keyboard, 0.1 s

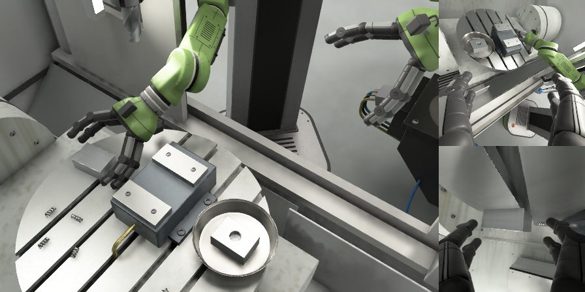R -242 705 537, -73 47 -49, 61 12 -79, 113, tips 18 -65 147, 18 65 146, -18 65 147, -18 -64 147. L 224 488 534, -72 69 1, -34 -36 87, 126, tips 18 74 147, 18 -74 147, -18 -74 147, -18 74 147. Camera 742, 1 78 63, 100 -1 0

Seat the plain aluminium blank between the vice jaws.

R> x1
